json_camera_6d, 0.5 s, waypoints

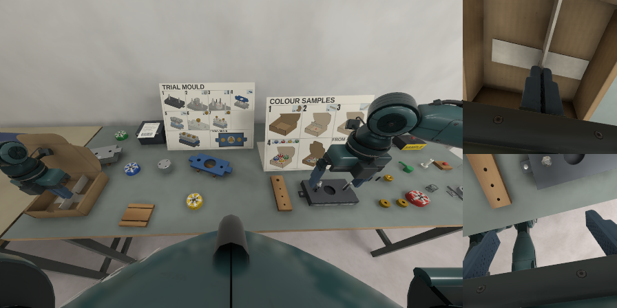R 282 77 420, 1 70 71, 100 0 -1, 110. L -580 143 542, -1 69 72, 100 -3 4, 2. Base. Head 0 46. Camera 533, 0 -70 -72
{"right": {"position": [0.282, 0.077, 0.420], "rotation": [0.006, -0.712, 0.702, 1.000, 0.000, -0.008], "gripper": 0.110}, "left": {"position": [-0.580, 0.143, 0.542], "rotation": [-0.045, -0.724, 0.689, 0.999, -0.028, 0.036], "gripper": 0.002}, "base": [0.000, 0.000, 0.000], "head": [-0.001, 0.801]}

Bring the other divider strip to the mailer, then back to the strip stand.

{"right": {"position": [0.282, 0.077, 0.420], "rotation": [0.006, -0.712, 0.702, 1.000, 0.000, -0.008], "gripper": 0.110}, "left": {"position": [-0.576, 0.109, 0.494], "rotation": [-0.063, -0.720, 0.692, 0.998, -0.041, 0.049], "gripper": 0.004}, "base": [0.000, 0.000, 0.000], "head": [-0.001, 0.800]}
